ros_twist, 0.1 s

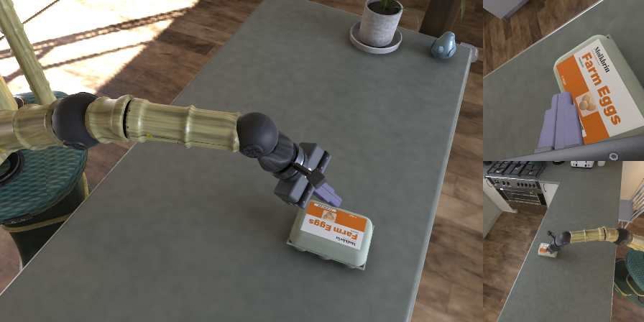R 497 685 114, 31 62 -72, 59 -72 -37, 0. Camera 872 372 781, -60 20 -77, 32 95 0

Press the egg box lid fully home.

twist: {linear: {x: -0.034, y: -0.091, z: 0.152}, angular: {x: 0.01, y: 0.00, z: -0.03}}
gripper: {position: 0.040}
